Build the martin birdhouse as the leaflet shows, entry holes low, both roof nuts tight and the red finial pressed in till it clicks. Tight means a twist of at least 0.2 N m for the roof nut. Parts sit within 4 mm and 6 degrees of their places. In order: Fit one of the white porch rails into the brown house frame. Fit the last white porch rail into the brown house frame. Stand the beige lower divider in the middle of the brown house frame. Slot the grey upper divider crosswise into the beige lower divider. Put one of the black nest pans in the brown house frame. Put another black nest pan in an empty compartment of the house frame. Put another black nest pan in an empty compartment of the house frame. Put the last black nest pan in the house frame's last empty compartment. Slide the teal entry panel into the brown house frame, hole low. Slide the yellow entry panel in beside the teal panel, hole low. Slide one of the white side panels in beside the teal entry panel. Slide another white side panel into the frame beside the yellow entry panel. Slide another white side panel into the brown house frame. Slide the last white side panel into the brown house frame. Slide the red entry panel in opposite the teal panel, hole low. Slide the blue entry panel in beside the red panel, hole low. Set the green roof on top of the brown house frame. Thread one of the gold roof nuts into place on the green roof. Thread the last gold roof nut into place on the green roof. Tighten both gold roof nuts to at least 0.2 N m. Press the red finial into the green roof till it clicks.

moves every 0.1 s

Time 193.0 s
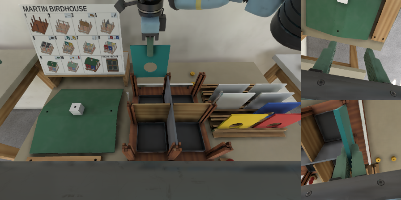C555 R502569349500600500500500600006e560513300 L398553312500600500501500400050e360523250 E500556

R500531499
R500537499
R500542499
R500542499499500501500
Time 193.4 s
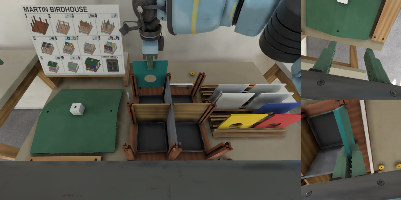C555 R502587350500600500500500600006e561521302 L398554313500600500501500400050e360523250 E500556

R500540499
R500535499
R499528498
R499520498
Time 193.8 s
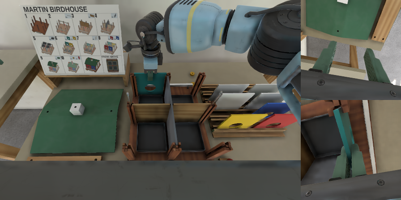C555 R502600350499600500500500600006e561529303 L398554313500600500501500400050e360523250 E500556

R499510498
hold
hold
R500500498500499500525
hold
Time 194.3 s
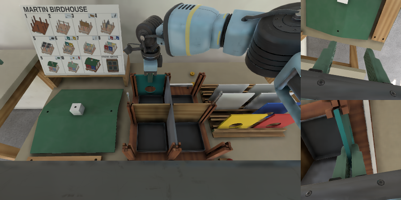C555 R502602350499600500500500600006e561531303 L398554313500600500501500400050e360523250 E500556

hold
hold
R500497501
R500485501
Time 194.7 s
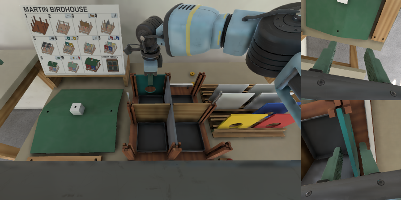C555 R502602349499600500500500600031e561530303 L398554313500600500501500400050e360523250 E500556

R500472500
R503462498e504476497
R507455497
R517455493
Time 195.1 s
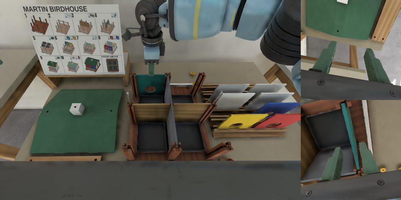C555 R503589349499600500500500600031e563521302 L398554312500600500501500400050e360523250 E500556

R526461488
R536472484
R542482481
R545491479
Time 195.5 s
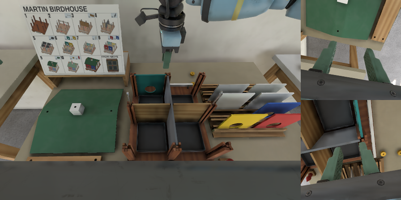C555 R518573341499600500500500600031e580512297 L398554312500600500501500400050e360523250 E500556

R546497478e547491482
R547500478
R548500478500500499500
R547500479
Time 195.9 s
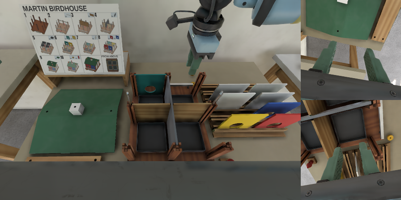C555 R539571331499600501499499600031e601509288 L398553312500600500501500400050e360523250 E500556

R547501478
R547500478e539503471
R547499478
R546500478
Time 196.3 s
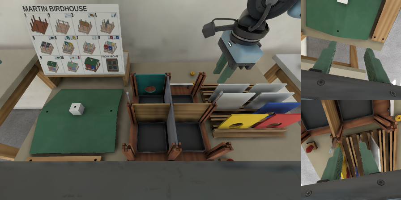C555 R559571321499600501499499600031e620511275 L398553312500600500501500400050e360523250 E500556

R547501478
R547501479
R547503479e529516461
R545512479e525519462
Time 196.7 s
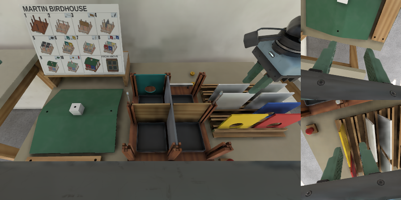C555 R577572312499600501499499600031e635518257 L398553312500600500501500400050e360523250 E500556

R540521481e521522465
R531531486
R520538491
R510537495
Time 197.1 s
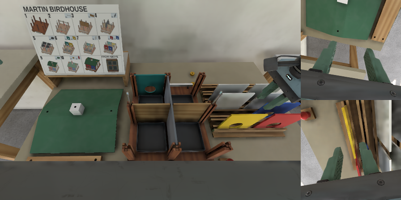C555 R593586305499600500499500600031e642528245 L398554312500600500501500400050e360523250 E500556

R504530498500500499500
R501517500
R500505500
hold
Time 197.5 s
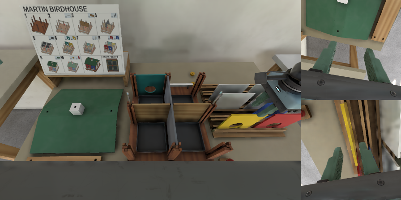C555 R594594304500600500499500600031e642531245 L398554312500600500501500400050e360523250 E500556

hold
R499513500500501500500
R498527500
R498532500499500501500
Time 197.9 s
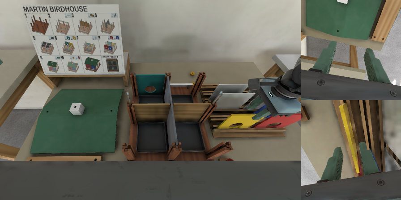C555 R594602304500600500500500600031e642532246 L398554312500600500501500400050e360523250 E500556

R499529500
R499524500
R499517500
R500509500
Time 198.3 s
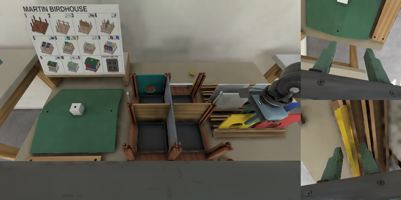C555 R594611304499600499500501600031e641534248 L398554312500600500501500400050e360523250 E500556

hold
hold
R500499500500500500470
hold
hold
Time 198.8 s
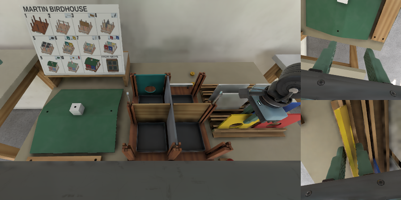C555 R594611304499600499500501600012e641535248 L398554312500600500501500400050e360523250 E500556

hold
hold
hold
R500498499
R500486500
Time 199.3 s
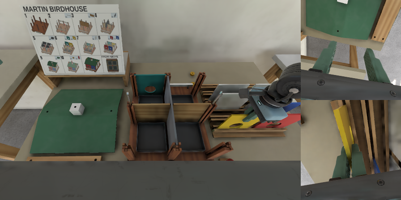C555 R594611304499600500500500600006e641534248 L398554312500600500501500400050e360523250 E500556

R500471500500500500500
R500459499
R500452500
R500449501
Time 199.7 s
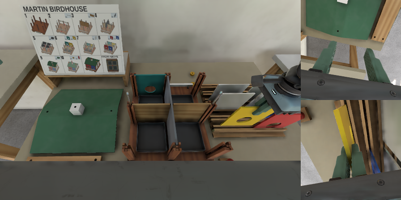C555 R594594304499600500500500600006e642532245 L398554312500600500501500400050e360523250 E500556

R500448501
R497448503e496482504
R492450506
R484453513500501499500
